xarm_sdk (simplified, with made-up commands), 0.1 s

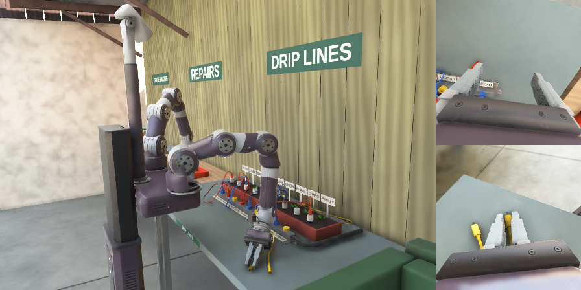R 228 -373 18, -65 -47 -60, -59 81 0, 17. L 322 434 155, 0 0 -100, 0 100 0, 94. Base. Camera -346 -1278 636, 44 88 -17, 89 -46 -4
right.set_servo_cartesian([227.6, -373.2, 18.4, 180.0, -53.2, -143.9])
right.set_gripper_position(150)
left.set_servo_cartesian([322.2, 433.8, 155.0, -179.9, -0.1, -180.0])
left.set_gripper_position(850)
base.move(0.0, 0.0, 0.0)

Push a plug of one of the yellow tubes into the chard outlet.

right.set_servo_cartesian([227.0, -373.8, 15.2, 179.9, -52.7, -143.8])
right.set_gripper_position(1)
left.set_servo_cartesian([323.0, 433.4, 155.2, -179.9, -0.1, -180.0])
